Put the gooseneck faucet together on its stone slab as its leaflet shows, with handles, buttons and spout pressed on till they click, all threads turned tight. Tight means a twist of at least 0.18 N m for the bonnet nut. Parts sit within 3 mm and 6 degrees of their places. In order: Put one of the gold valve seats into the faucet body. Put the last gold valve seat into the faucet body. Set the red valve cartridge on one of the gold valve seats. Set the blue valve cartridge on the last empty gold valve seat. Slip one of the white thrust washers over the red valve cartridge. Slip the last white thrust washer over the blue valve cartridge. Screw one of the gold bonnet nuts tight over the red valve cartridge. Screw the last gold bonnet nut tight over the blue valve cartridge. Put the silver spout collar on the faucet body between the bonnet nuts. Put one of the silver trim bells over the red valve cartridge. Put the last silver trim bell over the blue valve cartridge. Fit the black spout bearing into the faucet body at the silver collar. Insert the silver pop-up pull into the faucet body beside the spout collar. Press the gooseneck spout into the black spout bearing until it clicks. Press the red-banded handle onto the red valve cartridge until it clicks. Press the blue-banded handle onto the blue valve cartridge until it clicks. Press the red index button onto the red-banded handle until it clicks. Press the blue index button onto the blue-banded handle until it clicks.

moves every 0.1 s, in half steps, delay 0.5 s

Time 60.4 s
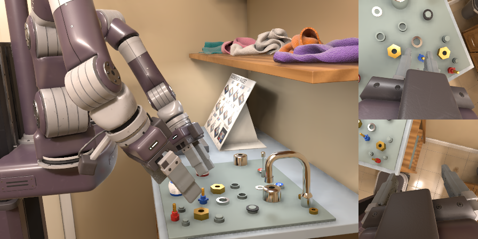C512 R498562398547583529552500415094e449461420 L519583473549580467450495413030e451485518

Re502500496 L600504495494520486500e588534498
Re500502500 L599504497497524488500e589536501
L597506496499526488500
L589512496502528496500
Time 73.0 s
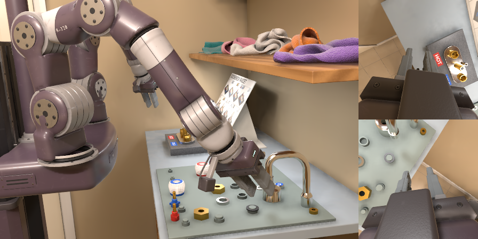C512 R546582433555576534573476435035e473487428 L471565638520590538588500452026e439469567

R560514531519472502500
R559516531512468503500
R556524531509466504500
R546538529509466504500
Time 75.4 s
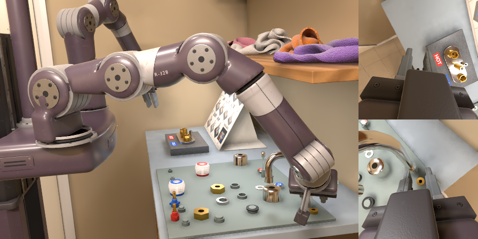C512 R577596450530564570592500461030e514509421 L471565638520590538588500452026e439469567

R498498499500500500479
hold
hold
hold
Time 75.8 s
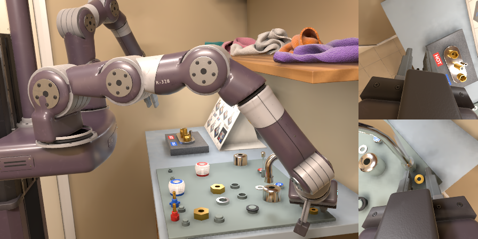C512 R577601450530564570592501460030e514513421 L471565638520590538588500452026e439469567

hold
hold
hold
hold
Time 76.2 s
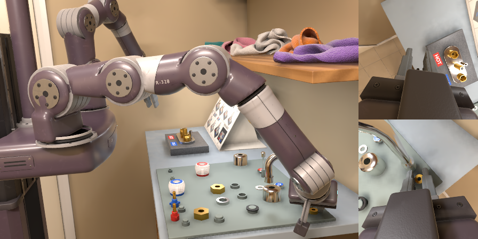C512 R577601450530564570592501460019e514513421 L471565638520590538588500452026e439469567

R496498498
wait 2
R495476497 Le498508495
R484456497
R446462496
R410478494
R397488492
R401492494
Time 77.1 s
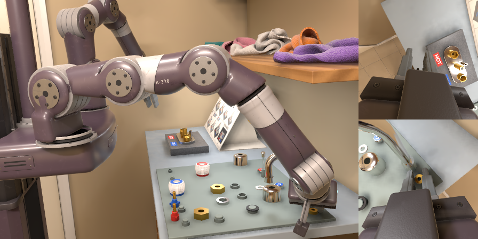C512 R577601450530564570592501460019e514513421 L471565638520590538588500452026e439469567

R407492504499494502500
R413492518499492502500
R423492540499492502500
R430492562499494502500
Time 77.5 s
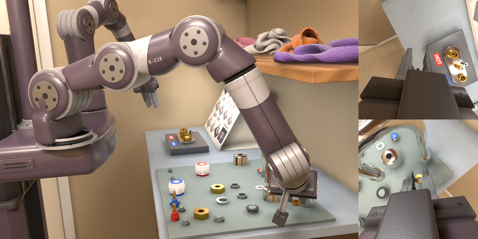C512 R564594448531564570591500459019e511500419 L471565638520590538588500452026e439470566

R439492579496492503500
R444490588496488503500e492478567
R446490594496486503500e478484574 Le500500500
R445490596496484503500e470488576
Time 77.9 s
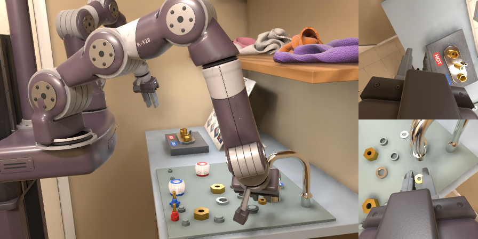C512 R545593451528565570593500462019e506490417 L471565637520590538588500452026e439470566

R444486597499482502500 Le501498503
R442488596500480500500
R444490597498480499500
R442492596497480501500
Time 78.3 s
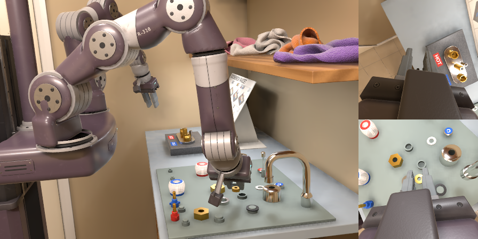C512 R532591468523568570595501469019e505485427 L471566638520590538588500452026e439470565

R447490596500478500500
R450488598500478500500
R456488601500478500500
R463488604503480499500
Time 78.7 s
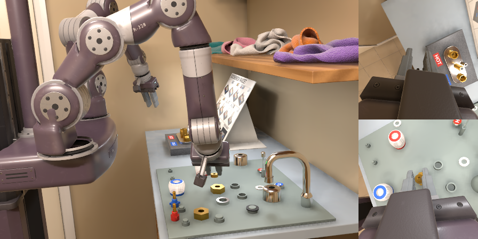C512 R520589490513569571598501481019e500481445 L471565638520590538588500452026e439470566

R471488606503484499500
R477488607503486499500
R486486607503488499500
R492486607503490499500
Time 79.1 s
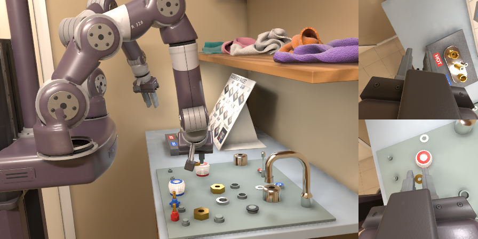C512 R508587514500571570600501499019e492479465 L471565638520590538588500452026e439470566

R496486609504492500500
R501486609
R501486609504498500500
R501486609
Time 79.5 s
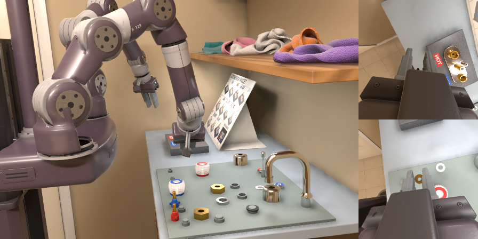C512 R504586535493570571600500509019e487480476 L471566638520590538588500452026e439470566

R503486608505500498500
R502486610507502499500
R503492608506504501500
R503498604506504501500
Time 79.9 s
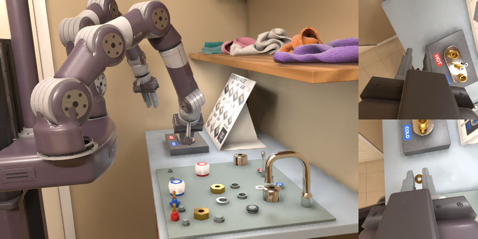C512 R503584558490569571599500514019e483485488 L471566638520590538588500452026e439470566

R502510579506504501500
R501520549
R501514521504502500500
R500504504
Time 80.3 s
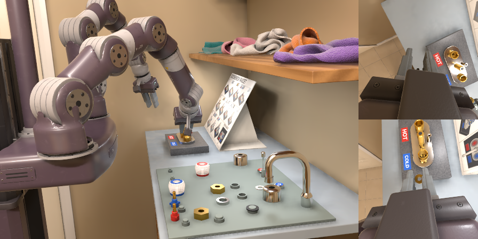C512 R504582582489567573599500514019e480493498 L471566638520590538588500452026e439470566

hold
hold
R502498501
R505500503
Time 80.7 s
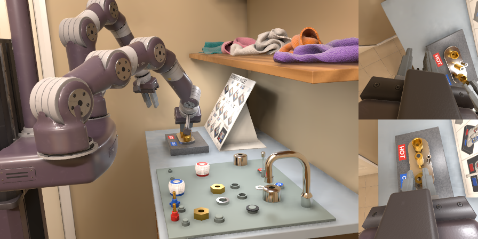C512 R504585597490566575599501512019e479506506 L471566638520590538588500452026e439470566

R504500502500502500500
hold
R497504496
R497510496
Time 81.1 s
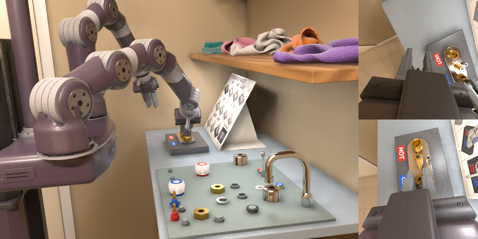C512 R504586598491565576599501512019e479507506 L471566638520590538588500452026e439470566

R499512497
R499508497
R499502497
R496500498
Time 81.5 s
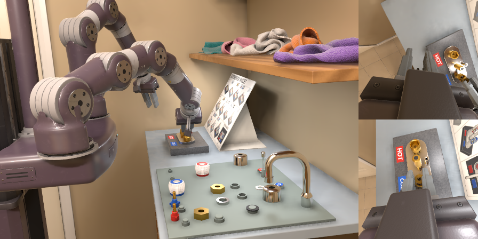C512 R505586598491565575599501511019e480509506 L471566638520590538588500452026e439470566

hold
hold
hold
hold
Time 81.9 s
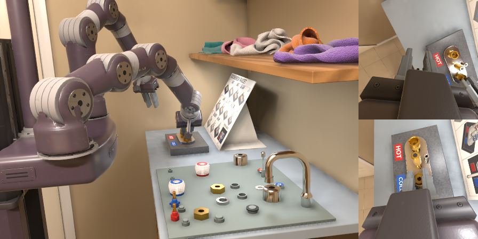C512 R505589598491565575599501511019e480510507 L471566638520590538588500452026e439470566

R500496496
hold
hold
R497498496
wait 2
R499498497500500500510
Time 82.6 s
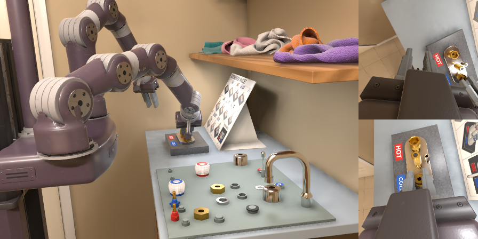C512 R505589598491565576599501511019e480510507 L471566638520590538588500452026e439470566

R499498497500500500507
hold
hold
hold
hold
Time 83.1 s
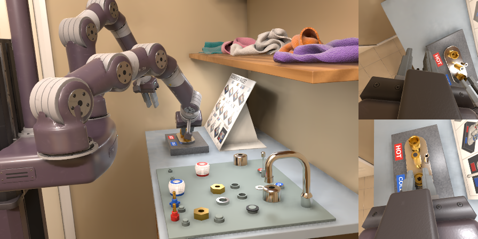C512 R505589598491565576599501511019e480510507 L471566638520590538588500452026e439470566

R497486488500498500500
R495464469498498499500
R493456441495498496500
R492466412494498495500
R493476395493498497540
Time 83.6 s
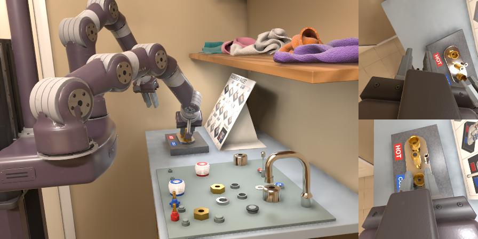C512 R505589598491565575599501511026e480510507 L471566638520590538588500452026e439470566

R491482389493498497540
R492486387491500496540
R491488389490500497535
R491490389492500498500 L501500480498498499503
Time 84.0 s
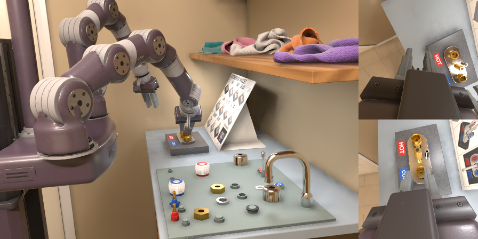C512 R505581586492567574599499512026e479496501 L471566638520591537588500452026e439470566

R492488387492502498500 L505502449495496497500
R492488387492504498500 L510504420492494494500
R491488385492504498500 L510506401490492493500
R492488387492506498500 L512508393489494495500
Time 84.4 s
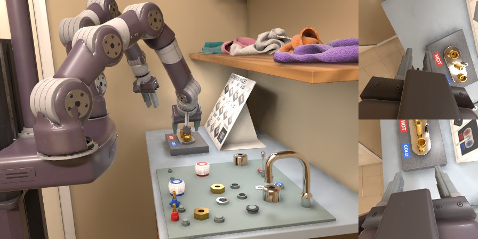C512 R504578566494570571599496512083e479485492 L471566638520591537588500452026e439470566

R493488390492508498500 L513510391488496497500
R493490390494510499500 L514510389486498497500
R492490387493514501500 L514508389486502497500
R494488388493516501500 L513510386487504498500
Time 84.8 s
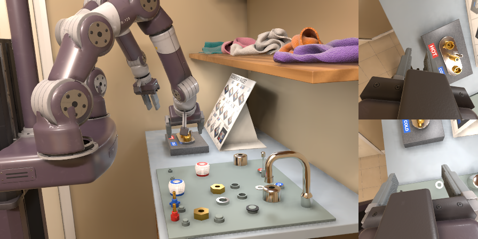C512 R503575542497574567599495510094e478475479 L473567625522591534589496455029e438468561

R494488388493518501500 L513510386487506498500
R494488388493522501500 L514508389487510500500
R497488387493524501500 L515508387487514500500
R497488387495526502500 L515508387488518501500
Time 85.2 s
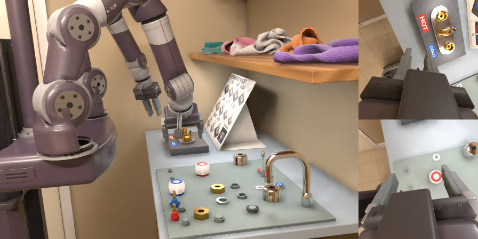C512 R501573518502577564600494503094e474467466 L476569602523594527590490458029e437464550

R497488387495530502500 L515508387488522503500
R498488390494534504500 L515508387489524504500
R498490390496536505500 L513508386489526504500
R499490393496538503500 L515508387490528506500
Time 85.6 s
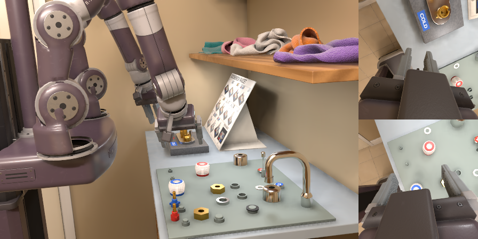C512 R500570494512579560599494488094e468461452 L479572578525595518588486454029e436459544

R499488393496538503500 L516506385492530507500
R499488393496538503500e481494489 L515506387492530507500e545494466
R499488393498538504500 L515504387492528507500
R496488389498538504500 L513504386494526508500
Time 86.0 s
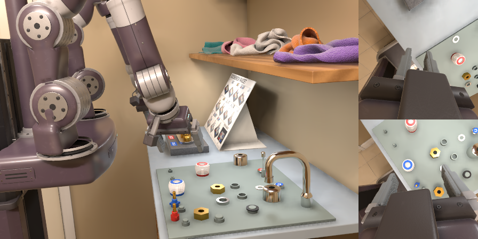C512 R500567470524581554594496466094e460457441 L481574554524597507580484442029e439456540

R496488389498534504500e479502483 L512504388497522507500e527508444
R496486389498530504500e485504481 L514504389497518507500e508516446
R494486388498528504500e496500467 L513502391498514508500e498520448
R494488388500524504500 L512504388498510508500
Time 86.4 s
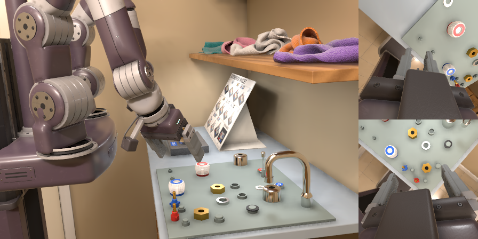C512 R500564443538582543578497438094e452454433 L485577527518598497565485425029e452455532

R493492390501520503500 L511508390499508506500
R495502404499516502500 L512510393499504506500
R496512429499510502500 L512510393501500507500
R498512459 L511510394501498507500
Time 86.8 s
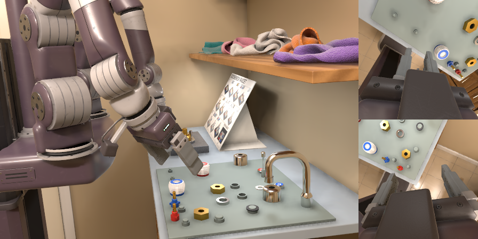C512 R499561419545583534562498421094e449454427 L488579503512599494555489417029e457459519

R497506483 L511510394502496505500
L512512397502494505500
L514516398502490505500
L511522414501490503500
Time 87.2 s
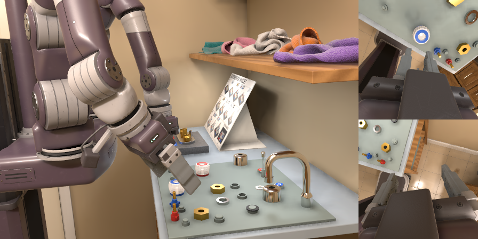C512 R498561401547583530553500415094e450455419 L490581483507600495553492415029e460463509

L506526436501492503500
L505520462499494502500
L503510486
hold
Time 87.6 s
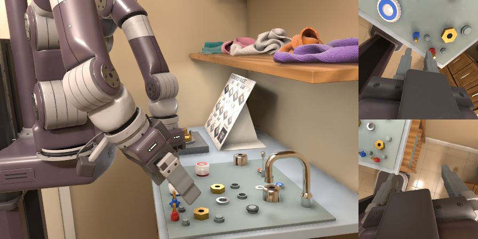C512 R498562397547583529552500415094e451457415 L493584460502600498556497417029e463471495

hold
hold
hold
R499498502
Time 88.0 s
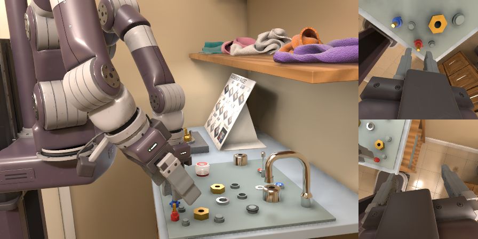C512 R498562397547583529552500415094e451457415 L494589448500600500561500421029e465480486

R500498504 L498498504
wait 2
R498498504
hold
Re494510508 L499502502e496510503
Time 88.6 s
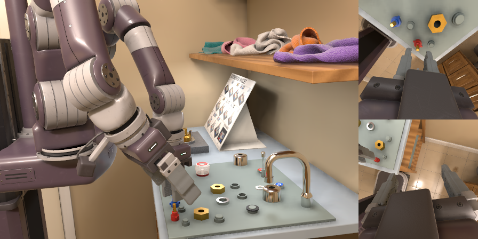C512 R498562397547583529552500415094e451457415 L494589448500600499561499421029e465480485

L501522503
L500540504
L501536503
L500526500
L499514502
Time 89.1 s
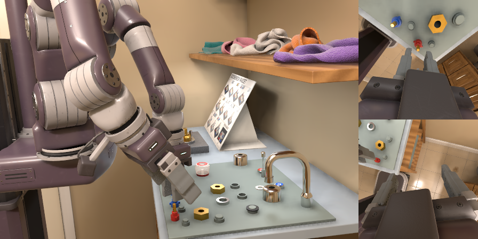C512 R498562397547583529552500415094e451457415 L494589448500600499561499421029e465480486

hold
hold
hold
L499498502501500498471
